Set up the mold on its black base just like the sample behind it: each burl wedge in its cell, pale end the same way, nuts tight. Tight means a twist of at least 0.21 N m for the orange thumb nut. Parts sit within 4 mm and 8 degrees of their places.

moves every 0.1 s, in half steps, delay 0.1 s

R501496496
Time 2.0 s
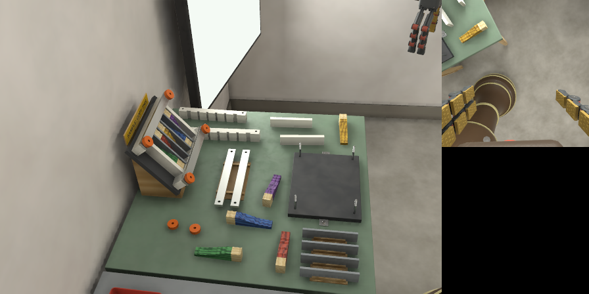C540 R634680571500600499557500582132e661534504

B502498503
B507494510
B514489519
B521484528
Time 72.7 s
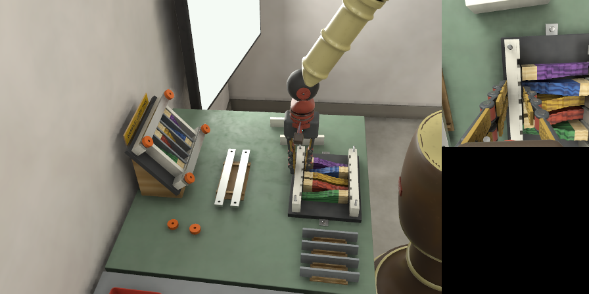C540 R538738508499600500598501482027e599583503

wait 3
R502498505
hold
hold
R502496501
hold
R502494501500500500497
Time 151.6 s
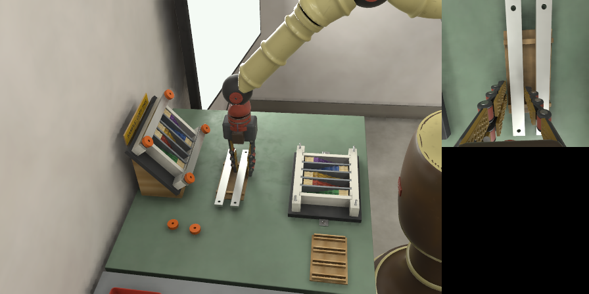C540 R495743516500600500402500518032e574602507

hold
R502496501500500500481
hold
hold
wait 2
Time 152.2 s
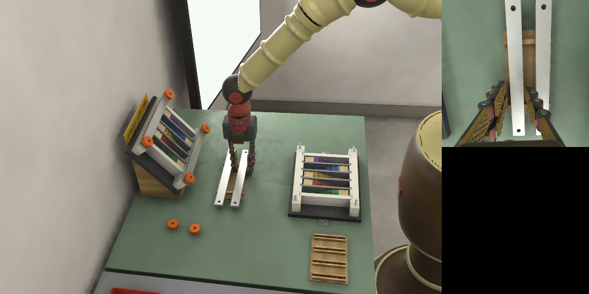C540 R495743516500600500402500518026e574602507

hold
hold
hold
hold
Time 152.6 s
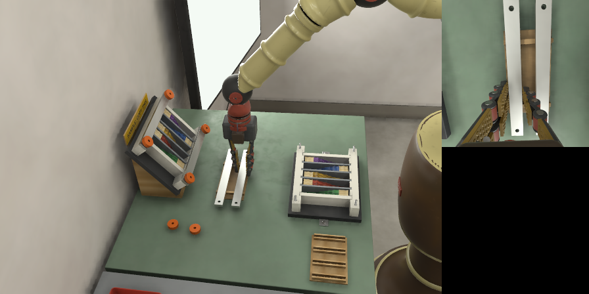C540 R495743516500600500402500518023e574602507

hold
hold
hold
R504478501
R508456501
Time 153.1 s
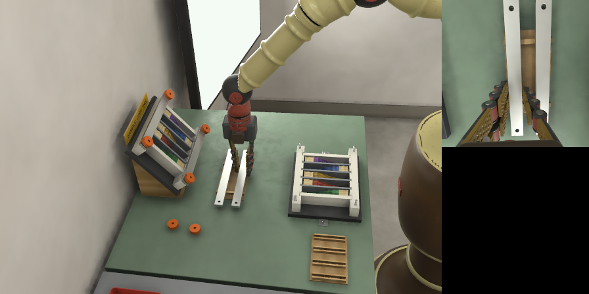C540 R495743516501600500402500518023e574602507

R525426497
R550412492
R584422487
R612448483
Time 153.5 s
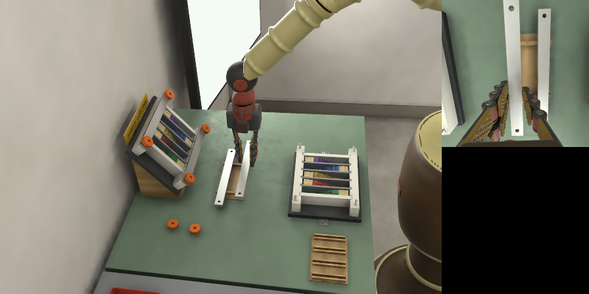C540 R500731515500600500402499518023e582593506

R627474476
R625488475
R603500482
R577506489
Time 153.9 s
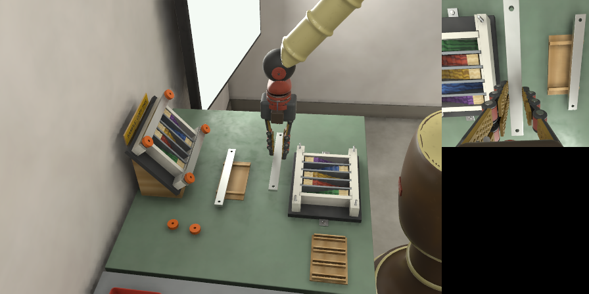C540 R527724510499600501402499518023e604579503

R547510495
R527510496
R512504496
hold
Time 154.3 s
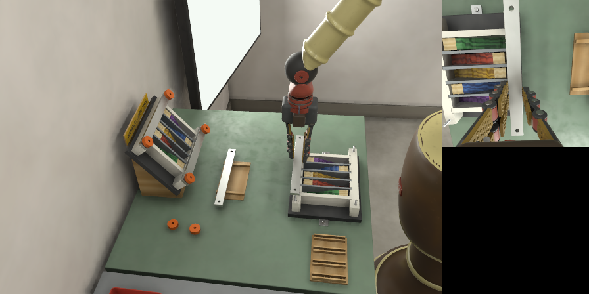C540 R536726509500600500402500518023e606578502

R504496501
hold
hold
R501498503
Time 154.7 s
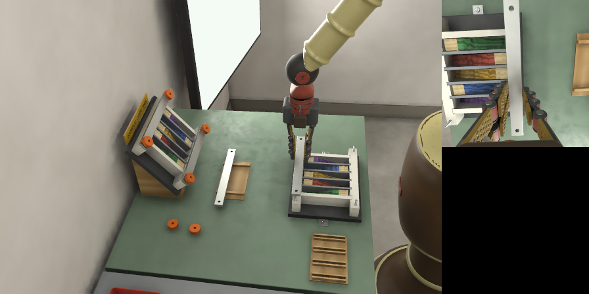C540 R536726508500600500402500518023e606578502

R499500504
R499502504
R501506503
R503508503
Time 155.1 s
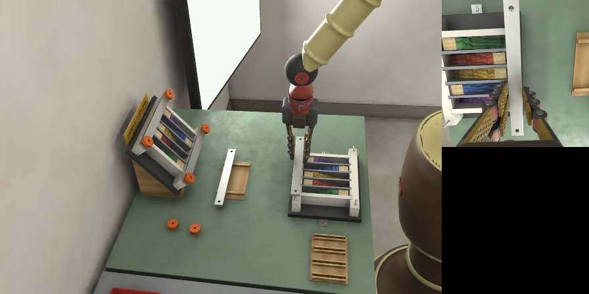C540 R536727509501600500402500518023e605579502

R503508503
R502506501
R503506499
R503510499
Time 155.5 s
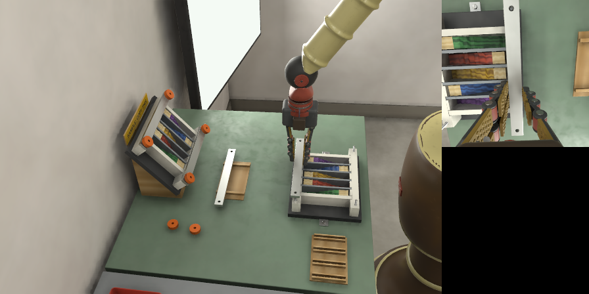C540 R536729509500600500402500518023e604580503

R501494503
hold
R503486503
hold
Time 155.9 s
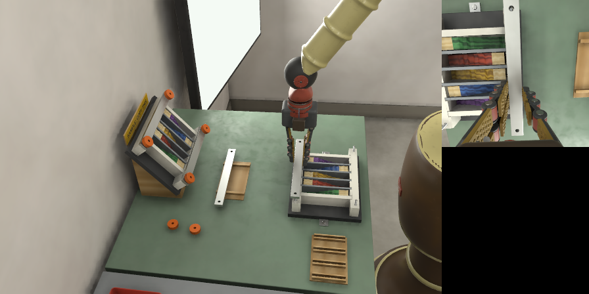C540 R536729509500600500402500518023e605579503

hold
hold
R503492499
R502488501
R502488501
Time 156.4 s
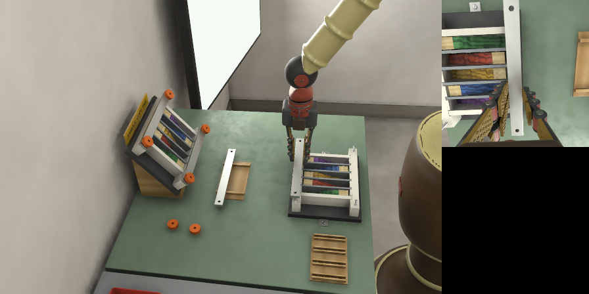C540 R536728509500600500402500518023e605579502

R504494500
hold
hold
hold
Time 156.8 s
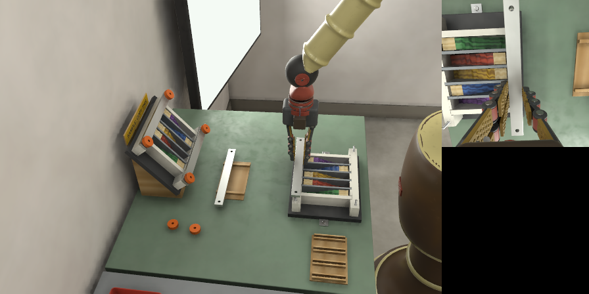C540 R536728509500600500402500518023e606579502

R501498503
R501500503
R501502503
R501504503
R501506503
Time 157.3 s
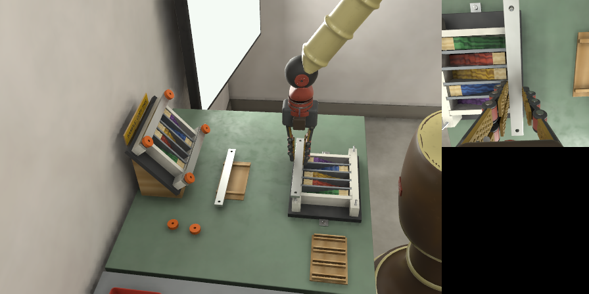C540 R536729509500600500402500518023e605579503

R502506501
R502508501
R501508503
R502508501
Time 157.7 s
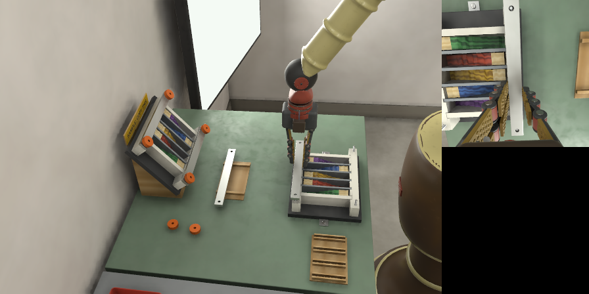C540 R536731509501600500402501518023e603581503

R502506501
R502506501
R501506503
R501506503
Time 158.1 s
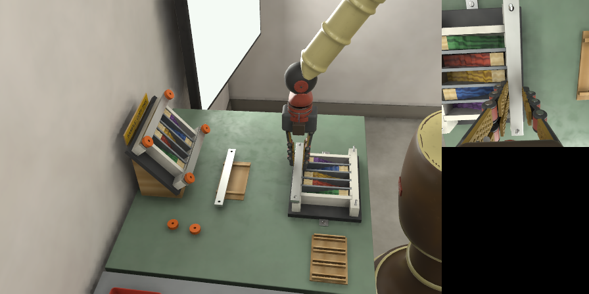C540 R536733509500600500402500518023e602582503

hold
hold
R504500501500500500515
R504500501500500500505
hold
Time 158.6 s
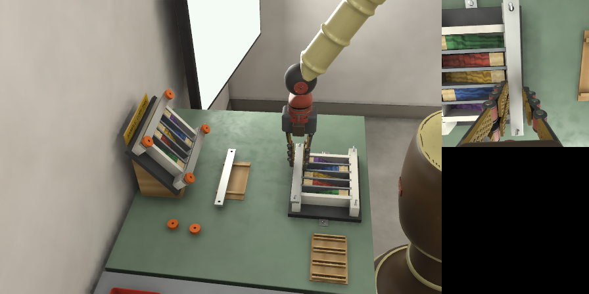C540 R536734509501600500402501518023e601582503

hold
hold
R502496501
hold
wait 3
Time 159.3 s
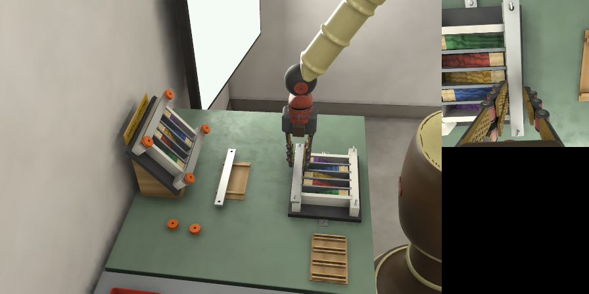C540 R536734509501600500402501518028e601582503

R497480501500500500507
R488466504
R453466510
R420480519
R390492524
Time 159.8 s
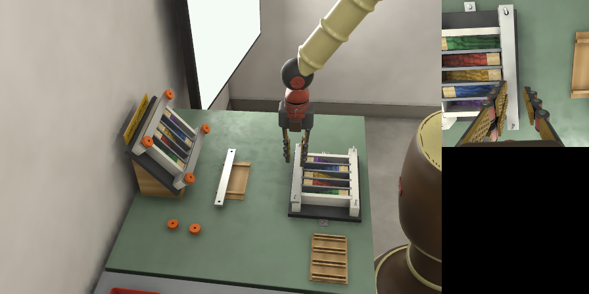C540 R531729509500600500402500518030e601581503

R377498525
R375498525
R380498522
R389504522
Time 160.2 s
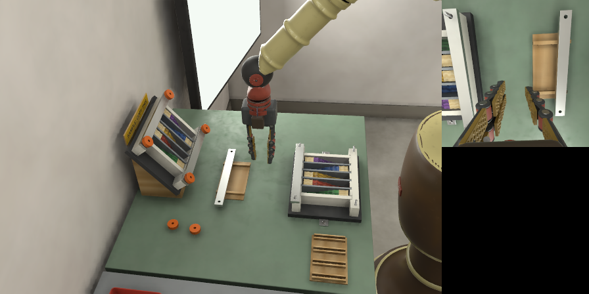C540 R503729515502600500402502518035e581593506

R400514520
R428522515
R459522508
R486512503
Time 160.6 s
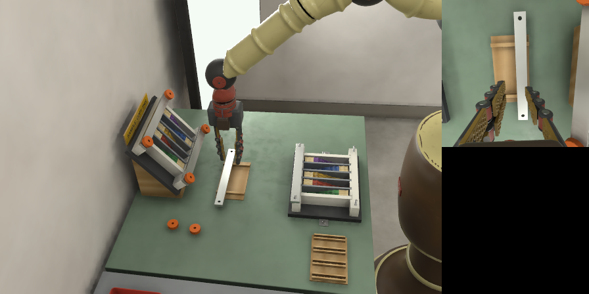C540 R485732518502600500402502518035e572603508

hold
hold
hold
R505510504
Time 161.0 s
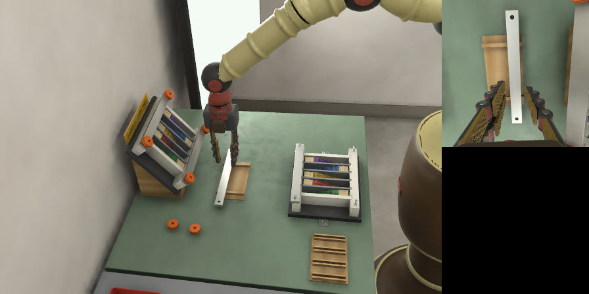C540 R483734518501600500402501518035e570605508

R504522506
R505532508
R503532508
R505528504
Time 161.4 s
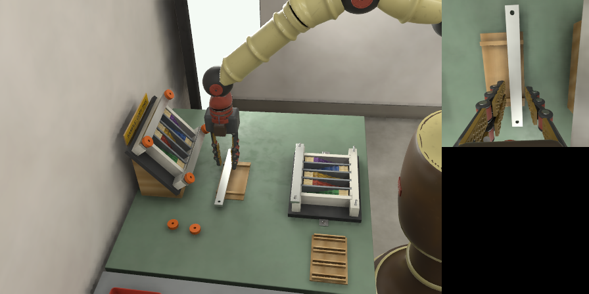C540 R483739519501600500402501518035e568608509

R502518501
hold
R502498501
R504496501499500502478
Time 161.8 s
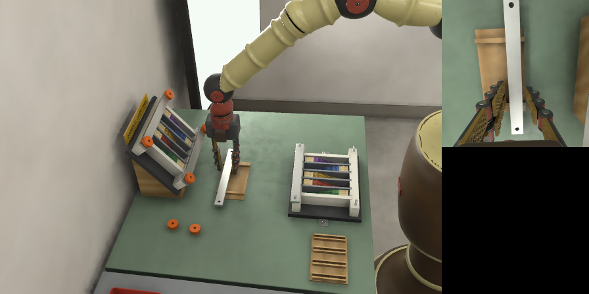C540 R483743519501600500402501518035e567609509

hold
hold
hold
hold
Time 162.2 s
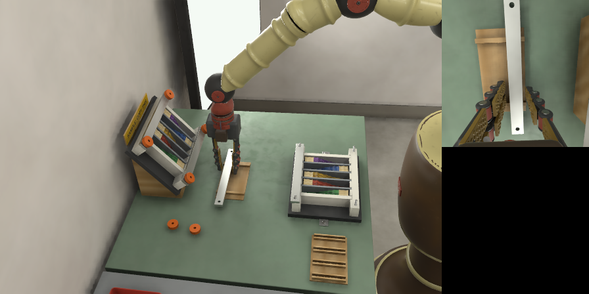C540 R483743519500600500402500518035e567609509

hold
R502496501
hold
hold
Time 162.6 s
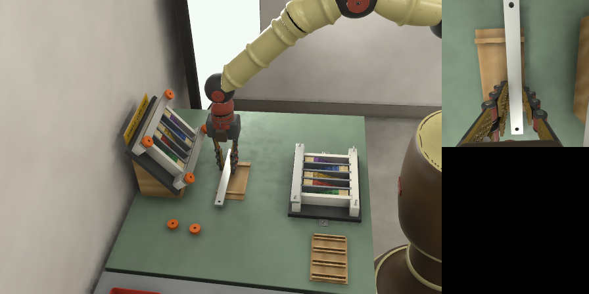C540 R483743519500600500402500518024e567609509

hold
hold
hold
R502480501
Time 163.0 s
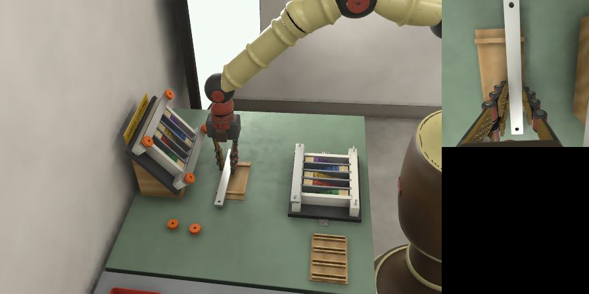C540 R483743519500600500402500518023e567609509

R504458501
R520428499
R543410495
R576418486
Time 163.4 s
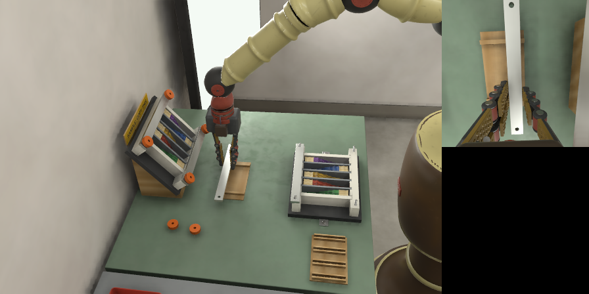C540 R486734519500600500402500518023e574600508

R604442480501500498500
R621470476
R623484476
R624496479
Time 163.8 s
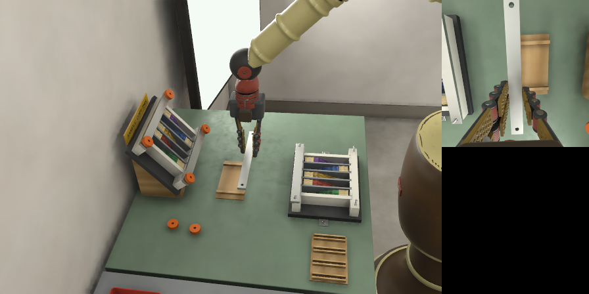C540 R507723514499600501402499518023e592585505

R623498481
R628500479
R631500477
R633498476
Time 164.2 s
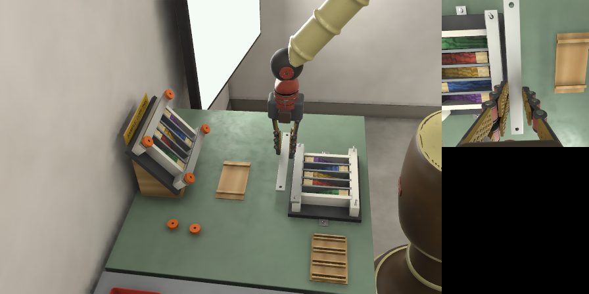C540 R533724510499600501402499518023e609577502

R633498478
R632500476
R624502477
R602506481
